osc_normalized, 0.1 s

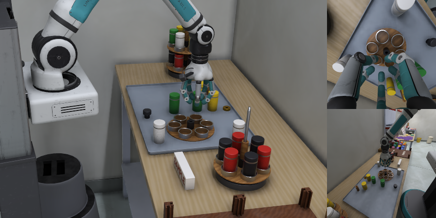R 560 21 138, 0 0 -100, 41 91 0, 36, tips 0 -26 147, 25 -8 147, 16 21 146, -15 21 147, -25 -8 147. Base. Camera -131 -1327 873, 34 82 -46, 93 -37 3

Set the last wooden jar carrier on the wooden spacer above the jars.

[-0.007, 0.019, -0.050, 0.000, 0.000, 0.000, 0.54, 0.000, 0.000, 0.000, 0.000, 0.000, 0.000, 0.000, 0.000, 0.000, 0.000, 0.000, 0.000, 0.000, 0.000, 0.000, 0.000, 0.000, 0.000]
